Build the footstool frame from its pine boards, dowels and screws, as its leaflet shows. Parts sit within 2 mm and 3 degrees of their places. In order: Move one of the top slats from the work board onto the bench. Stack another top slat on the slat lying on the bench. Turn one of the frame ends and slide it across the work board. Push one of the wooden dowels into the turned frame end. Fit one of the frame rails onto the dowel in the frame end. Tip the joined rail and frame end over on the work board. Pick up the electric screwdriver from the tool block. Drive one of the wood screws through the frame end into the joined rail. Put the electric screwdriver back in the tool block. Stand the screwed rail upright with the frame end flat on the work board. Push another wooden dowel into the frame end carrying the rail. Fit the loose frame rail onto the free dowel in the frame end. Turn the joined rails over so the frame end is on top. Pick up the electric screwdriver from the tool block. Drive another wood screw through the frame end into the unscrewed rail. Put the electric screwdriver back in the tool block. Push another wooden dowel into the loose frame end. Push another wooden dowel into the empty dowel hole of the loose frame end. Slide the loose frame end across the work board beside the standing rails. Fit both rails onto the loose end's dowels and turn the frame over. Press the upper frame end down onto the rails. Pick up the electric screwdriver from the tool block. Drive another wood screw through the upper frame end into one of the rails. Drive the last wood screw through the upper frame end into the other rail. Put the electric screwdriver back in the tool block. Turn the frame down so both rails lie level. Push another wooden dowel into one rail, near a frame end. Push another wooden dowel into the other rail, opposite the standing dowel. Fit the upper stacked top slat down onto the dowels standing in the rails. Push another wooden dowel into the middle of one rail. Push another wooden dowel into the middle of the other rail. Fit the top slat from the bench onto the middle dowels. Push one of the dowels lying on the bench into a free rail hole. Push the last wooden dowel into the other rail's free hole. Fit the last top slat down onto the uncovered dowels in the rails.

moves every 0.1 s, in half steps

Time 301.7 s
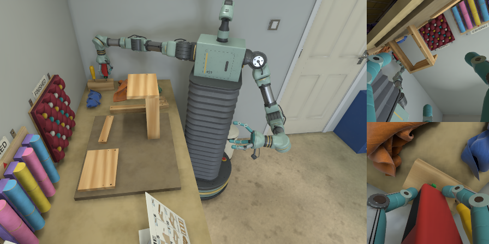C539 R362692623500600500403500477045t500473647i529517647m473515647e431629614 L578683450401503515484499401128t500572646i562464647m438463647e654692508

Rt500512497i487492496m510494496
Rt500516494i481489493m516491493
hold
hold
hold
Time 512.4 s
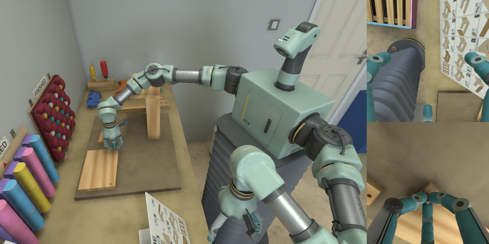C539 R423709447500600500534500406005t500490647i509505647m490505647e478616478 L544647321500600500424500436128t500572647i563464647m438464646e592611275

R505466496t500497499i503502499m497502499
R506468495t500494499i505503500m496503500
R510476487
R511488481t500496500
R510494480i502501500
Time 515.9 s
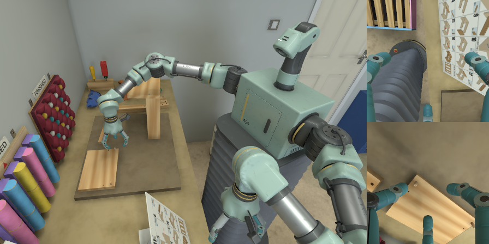C539 R428695442500600501533501406070t500456647i537521647m463521647e478605482 L546646320500600500420500440128t500572647i563464647m438464646e594610275

R567380478505504494500e511432524 L531488471500522500500
R572374482505504494500e515436529 L536486462500526500500
R575374485505504494500e519434528 L541484458500530500500
R579376494 L546482454500532500500
R584378501501500494500 L549482452500534500500
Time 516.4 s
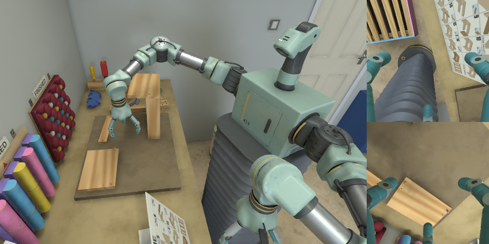C539 R445666438505600504530503405107t500438647i553531647m447531647e482590490 L554643311500600500408500460128t500572647i563464647m438464646e607606272

R588380513 L552480450500534500500
R590382519496498498500 L550480451500534500500
R594388526494496499500 L547482453500534500500
R593390529494494502500 L542482457500532500500
R593390529495494504500 L537484463500528500500
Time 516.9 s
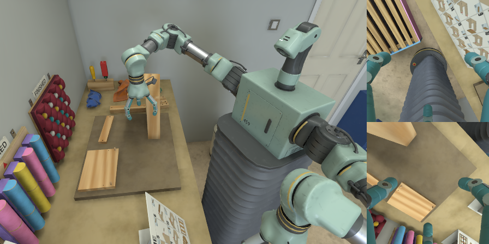C539 R463643442504600502532500405107t500438647i553531647m447531647e492579504 L563640301500600500402500482128t500572647i563464647m438464646e624602272

R591392526495496504500 L533486467500524500500
R586400519496498505500e544464537 L526490475500520500500
R575414512 L519492482500518500500
R559438507500500503500 L513494490500514500500
R541464504501500502500 L506496495500510500500
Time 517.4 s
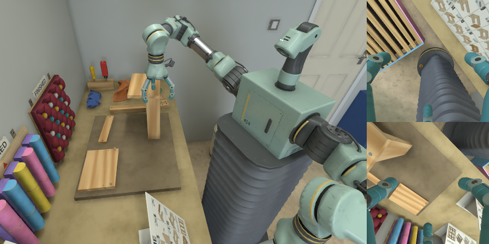C539 R482622446500600499533499406107t500438647i553531647m447531647e502572513 L569638296500600501400500499128t500572647i563464647m438464646e632601273

R522484503
hold
hold
hold
hold
R504498502
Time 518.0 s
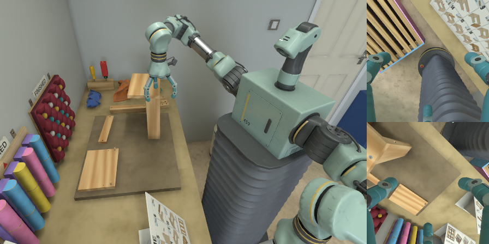C539 R483621446500600500533500406107t500438647i553531647m447531647e503571513 L569638295500600501400500500128t500572647i563464647m438464646e632601273

hold
hold
hold
hold
B499497496
B496487485
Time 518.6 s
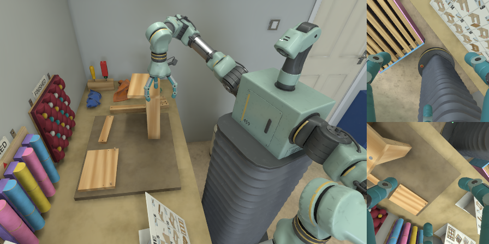C539 R484621447500600500533500406107t500438647i553531647m447531647e503571514 L568638296500600501400500501128t500572647i563464647m438464646e631601273

B492474468
L500492513497500500500 B487460452
B483450439
L499490521 B479442432
B478440428
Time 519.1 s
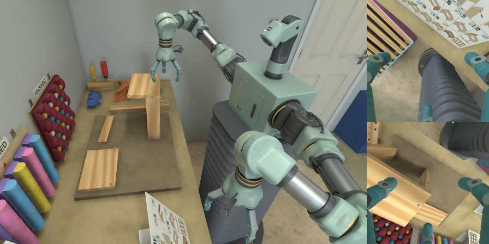C539 R488622493500600500515500401107t500438647i553531647m447531647e518572550 L543637329500600500402500519128t500572647i563464647m438464646e604601290

B479442430
B482449437
B485458449
B490471463
B495484480
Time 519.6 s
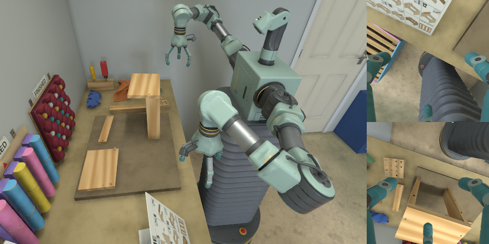C539 R502621535500600499497499400107t500438647i553531647m447531647e543571588 L527637364500600500407500537128t500572647i563464647m438464646e578601317

B501491488
B507485481
B512472464
L497494515 B517458447
B520447435
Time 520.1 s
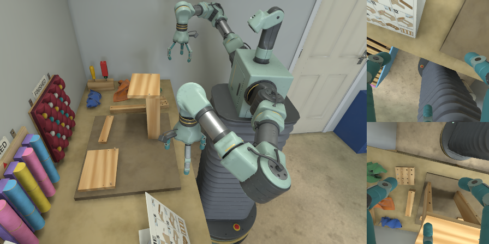C539 R504621554500600501486501401107t500438647i553531647m447531647e551572603 L509639381500600501412499547128t500572647i563464647m438464646e558601331

B522440427
B522439426
B521444431
B518453441
B513465455
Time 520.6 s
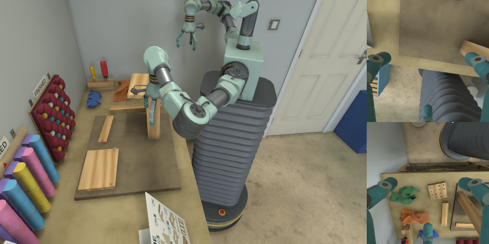C539 R517622605500600499463499407107t500438647i553531647m447531647e574571639 L482637435500600499425500566128t500572647i563464647m438464646e516601372

B508479472
hold
hold
hold
hold
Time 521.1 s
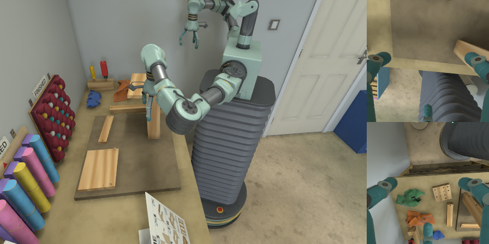C539 R520621607500600500460500408107t500438647i553531647m447531647e580571644 L479638439500600500427500568128t500572647i563464647m438464646e510601380

hold
hold
hold
hold
hold
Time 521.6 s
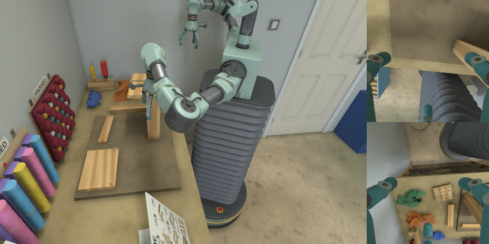C539 R520622609500600500460500408107t500438647i553531647m447531647e580571645 L479638441500600500427500569128t500572647i563464647m438464646e509601381

hold
hold
hold
R501502502 L501500502
R504514502e497514500 L504512502e497516502
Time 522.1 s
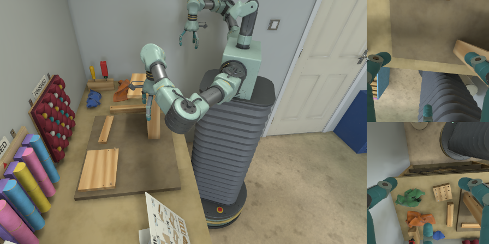C539 R519622608500600500460500408107t500438647i553531647m447531647e580571644 L479638440500600500427500569128t500572647i563464647m438464646e509601381

R503530500e497532500 L503530500e497532502
R504548499e497550500 L504548499e497550502
R502552499e496554498 L502552499e497554502
R502542499e496548498 L502544499e495550504
R502526499e496532498 L502526499e495532504
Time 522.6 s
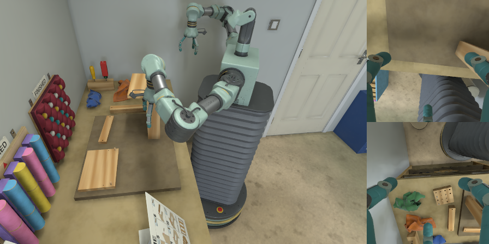C539 R520632608500600500460500408107t500438647i553531647m447531647e580581645 L479648440500600500427500569128t500572647i563464647m438464646e509610381

L503508500
hold
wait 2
R503500500
hold
Lt500503499i502498499m498499499
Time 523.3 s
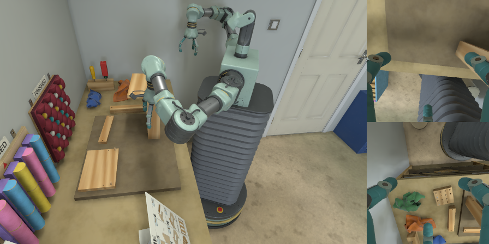C539 R520633608500600500460500408107t500438647i553531647m447531647e580583644 L479649440500600500427500569128t500572647i563464647m438464646e509612381

Lt500514496i512493496m488493496
Lt500527489i523486490m477487490
Lt500530484i529484484m471483484
Lt500524485i523487485m477487485
Lt500513490
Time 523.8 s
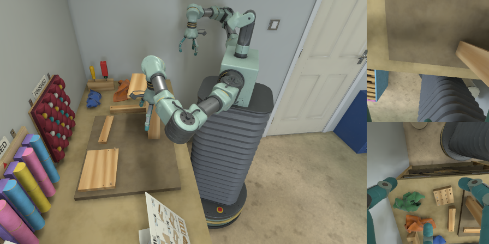C539 R520633608500600500460500408107t500438647i553531647m447531647e580583644 L479649440500600500427500569142t500604632i590448634m410448633e509612381

Lt500505495
hold
hold
L493502498500504500500
L481508495500510500500
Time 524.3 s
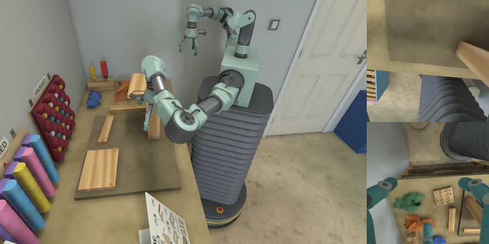C539 R520633608500600500460500408107t500438647i553531647m447531647e580583644 L478649440500600500428500569142t500609627i595445629m405446629e509612381

L456522489500518500500
L431534483500522500500
L406546477500526500500
L390556472500528500500
L380564469500530503500
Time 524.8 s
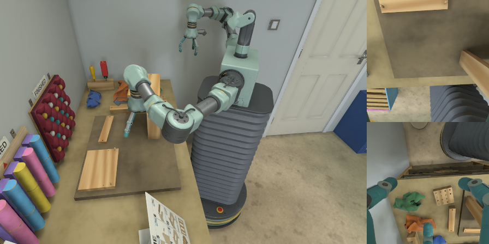C539 R520633608500600500460500408107t500438647i553531647m447531647e580583644 L460658436501600500442500581142t500609627i595445629m405446629e505614383

L377568469500530503500
L378570470500530503500
L381574471500530503500
L382578472500530503500
L384582471500528503500
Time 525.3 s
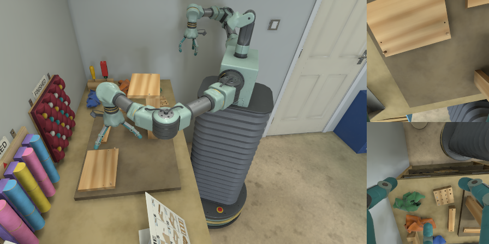C539 R520633608500600500460500408107t500438647i553531647m447531647e580583645 L433675429501600500462500592142t500609627i595445629m405446629e495619392

L391588473500528503500
L396596474500528503500
L414600481500526503500
L435598485500522503500
L460584491500514503500
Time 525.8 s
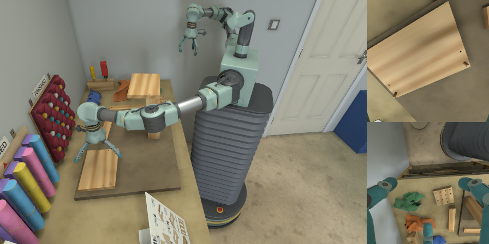C539 R519633608500600500460500408107t500438647i553531647m447531647e580583645 L413697424501600500480500598142t500609627i595445629m405446629e483628410

L482566496500508503500
L496540501
L503518500
hold
hold
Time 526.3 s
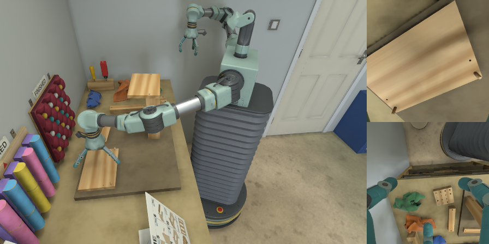C539 R520633608500600500460500408107t500438647i553531647m447531647e580583645 L411704424500600500482500598142t500609627i595445629m405446629e481633415

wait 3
L504496502
hold
hold
L503496500
hold
hold
L503500500
L503518500500502500500
L504538499
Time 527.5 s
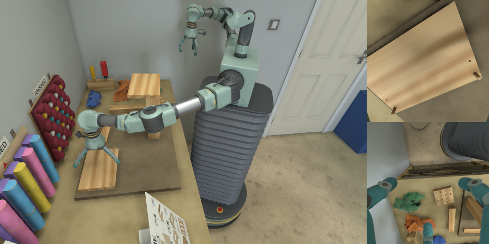C539 R520633608500600500460500408107t500438647i553531647m447531647e580583645 L411705424500600500483500598142t500609627i595445629m405446629e481634415

L504558499
L504564499
L503556500
L504540499
L504520499
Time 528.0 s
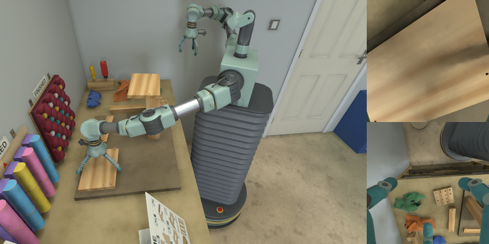C539 R519633608500600500460500408107t500438647i553531647m447531647e580583645 L411718424500600500483500599142t500609627i595445629m405446629e480641420

L504506499
hold
hold
Lt500494505i495503504m505503504
hold
Li496502503
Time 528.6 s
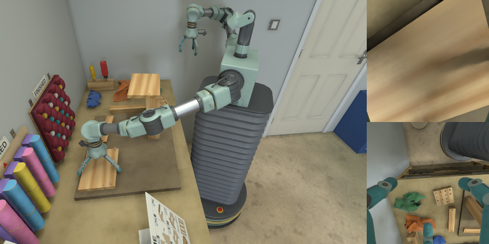C539 R520633608500600500460500408107t500438647i553531647m447531647e580583645 L411719424500600500483500599142t500604631i592447632m408447632e480641421

Lt500495504i496502502m504502503
Lt500496504m504502502
Lt500496504i496502502m504502502
Lt500499501i498501502m502501502
Lt500493503i490506507m509505506
Lt500488506i482511511m517510511
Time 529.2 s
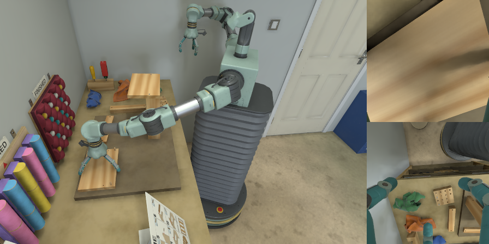C539 R520633608500600500460500408107t500438647i553531647m447531647e580583645 L411719424500600500483500599142t500599635i588450634m412450634e480641421

Lt500486507i479512512m521512512
Lt500488506
Li480509510m520509510
Li480508510
hold
Lt500491504m520508510
hold
L514502502
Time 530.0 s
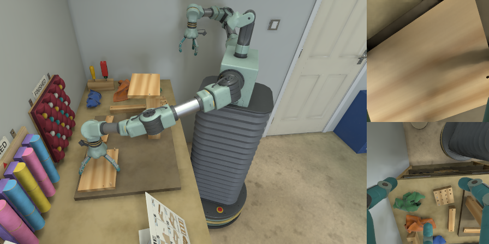C539 R520633609500600500460500408107t500438647i553531647m447531647e580583645 L411718424500600499483501599142t500595637i587452635m413452635e480641421

L531502507
L554502511503498500500i479508511m521508511
L576502517502492499500
L592502517502488499500i477507511m520508510
L597502521500484500500t500493503i475507511
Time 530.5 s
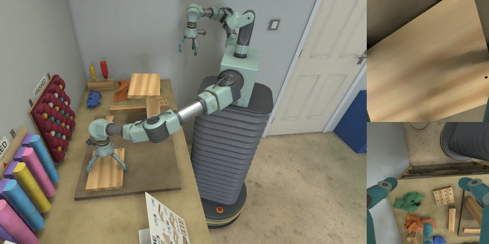C539 R519633608500600500460500408107t500438647i553531647m447531647e580583645 L421718426500600499481501598142t500594637i589452634m415451637e487640407

L599502520501480502500i475506512
L598502522503476500500i474507512
L597502521503474500500i475506512m519507509
L598502522502474499500t501495503i473507512
L598502522502472499500i474506512
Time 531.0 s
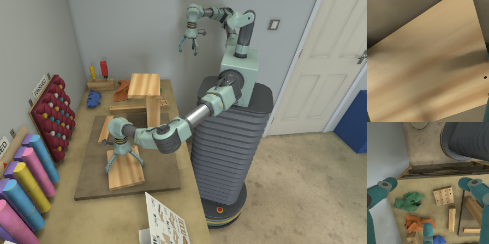C539 R520633608500600500460500408107t500438647i553531647m447531647e580583645 L441718431500600499465501594142t500593638i589451634m416452637e498639393

L598502522502472499500t501495502i473507512
L599502520502474499500t501495502i473506512m519506509
L599502520502476499500t501496502i472507513
L599502520502480499500t501496502i471507513
L594502520503484500500t501496502i470507513
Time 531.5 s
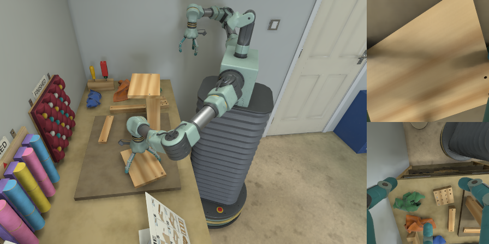C539 R520633608500600500460500408107t500438647i553531647m447531647e580583645 L461718435500600499449501586142t500594637i588451635m416452637e506638385

L588502518503488500500t502496502i471506512m520506509
L572502515t502497502
L551504511t502497502i470506513m520505509
L531504507t502497501
L515504503502498499500t502497501
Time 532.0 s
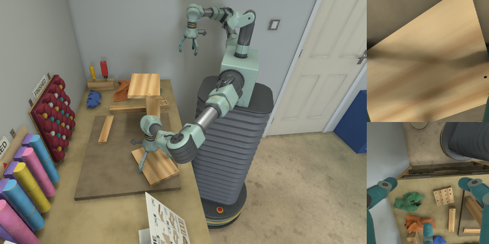C539 R520633608500600500460500408107t500438647i553531647m447531647e580583645 L474718438499600500446500584142t500594638i588451635m415452637e511638382

Lt502497501
Lt502498501i469506513
Lt502498501
L502498499500500500500t502498501i469507513m521504509
Lt502498501
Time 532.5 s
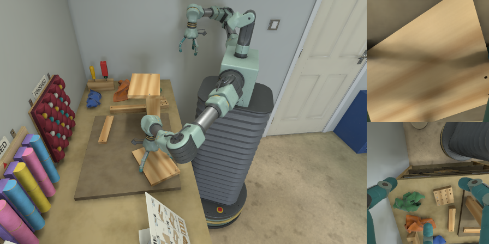C539 R520633608500600500460500408107t500438647i553531647m447531647e580583645 L474718438500600499445501584142t500594637i587451635m415452637e511638382

Lt502498501i469507513
Lt502499501m521503509
Lt501499500i483506509m511503506
Lt500499500i497501502m502500501
Lt500501499i501499499m499499499
Lt500503498i503498498m499498498
Lt500504497i504497498m498498498
Lt500508494i505496496m493495494
Lt500509494i505497496m491493493
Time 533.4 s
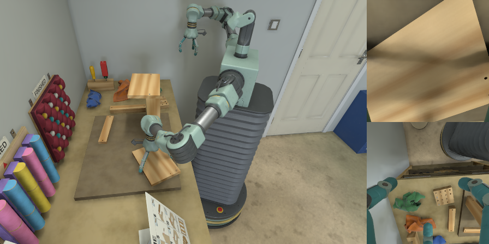C539 R520633608500600500460500408107t500438647i553531647m447531647e580583644 L474718438500600499445501584142t500599633i592448632m410450633e511638382

Lt500509495i503498497m494495495
Lt500506496
Li501499499
Li501499499
Lt500501499
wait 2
L503492500
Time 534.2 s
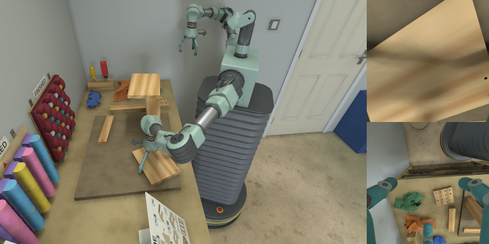C539 R520633608500600500460500408107t500438647i553531647m447531647e580583644 L474718438500600499445501584142t500608627i596445629m405446629e511638382

L504478502503498500500
L506462501
L504448499
L504442499
L503438500
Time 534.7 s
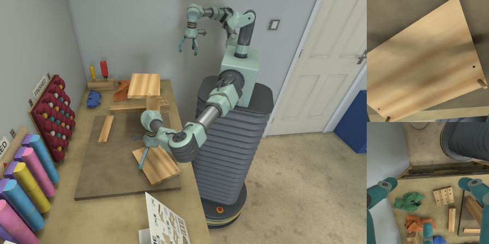C539 R520633608500600500460500408107t500438647i553531647m447531647e580583644 L475709438500600500445500583142t500608627i596445629m405446629e512634380

L501438502
L500442500
L502452499
L502470499
hold
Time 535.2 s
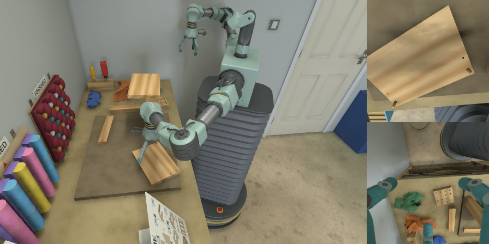C539 R520633608500600500460500408107t500438647i553531647m447531647e580583644 L475700438500600500444500583142t500608627i596445629m405446629e513630379

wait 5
L500500500
hold
hold
hold
hold
L503496500t500498502i497501502m502501502
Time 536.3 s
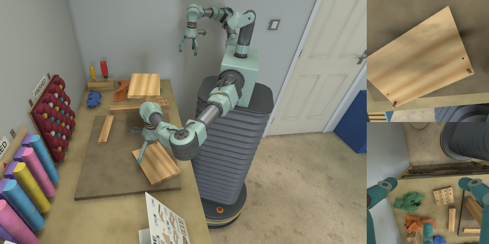C539 R520633608500600500460500408107t500438647i553531647m447531647e580583644 L474700438500600500445500583142t500608627i596445629m405446629e512631379

Lt500491509i491505508m509504508
Lt500481515i482510514m517510514
Lt500477516i479512515m521512515
Lt500482511i483510511m517510511
Lt500490506
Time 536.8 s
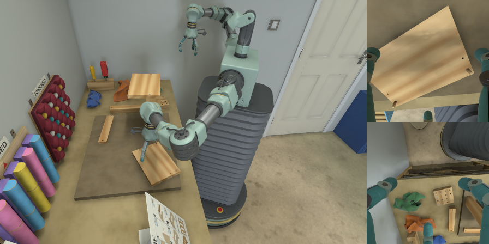C539 R520633608500600500460500408107t500438647i553531647m447531647e580583644 L475699438500600500445500583142t500584645i574457645m426457645e512630379

hold
hold
hold
B500499505
B501497516
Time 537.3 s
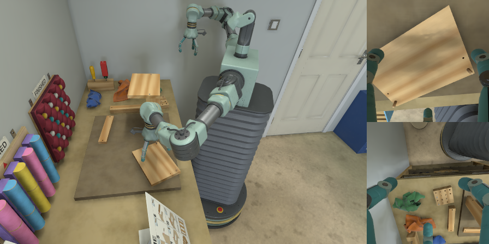C539 R519633608500600500461500408107t500438647i553531647m447531647e579583645 L475700438500600500444500583142t500582647i572459646m428459646e513630379

B501495531
B502493545
B503491558
B504489568
B504488575
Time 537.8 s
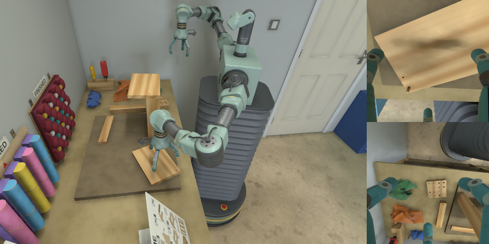C539 R501633599500600500478500402107t500438647i553531647m447531647e557583646 L489700423500600500430500571142t500582647i572459646m428459646e534630373

B504488579
B504488581
B504488581
B504488577
L503498500 B503489570
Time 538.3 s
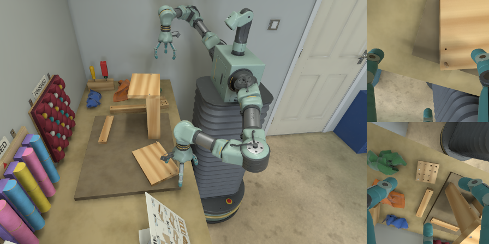C539 R480633581500600500503500400107t500438647i553531647m447531647e519583639 L512699408500600500414500552142t500582647i572459646m428459646e571630371

B503491561
B502492549
B502494536
B501496522
hold
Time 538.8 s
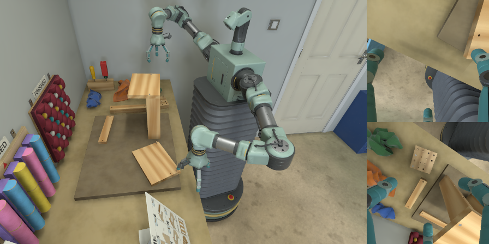C539 R469633567500600500519500402107t500438647i553531647m447531647e498583631 L528699401500600500407500537142t500582647i572459646m428459646e592630374

hold
hold
hold
hold
hold
R501498502497502500500 L500498503503492500500t500493500i493504501m507504501
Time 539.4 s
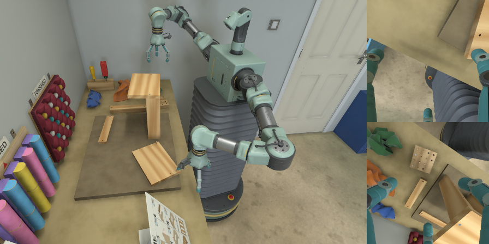C539 R469633567500600500519500402107t500438647i553531647m447531647e498583631 L528700401500600500407500537142t500582647i572459646m428459646e593630374

R500498503493506498500 L498496504508480501500t500488500i489506501m511506501
R496498505486510495500 L492494506516466501500i489506500m510506500
R493500508481514492500 L487494510522454498500t500491499i491505499m509505499
R487502510476516488500 L478492514525442496500t500494499i492505499m508505499
R485504509473518485500 L473492521528436494500t500495500i496502500m503502500
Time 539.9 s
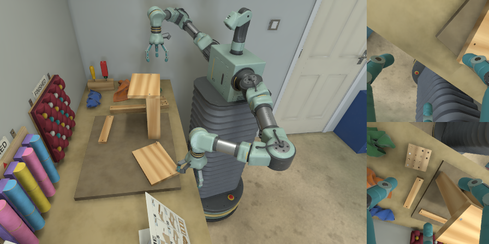C539 R468633567503600492512491401107t500438647i553531647m447531647e499587634 L526699403499600510401497517119t500568647i558466647m442466647e593631374

R480506510471520482500 L467488523530432490500t500496500i499500500
R480508510470522478500 L465488527531434488500t500500501i492504501m508504501
R482512509468524475500 L464488528531434484500t500501500i498501500m503501500
R481514508469524473500 L462488529531436481500t500500501i498502500
R482518506469524473500 L462488529531436478500t500489500i490506500m510506500
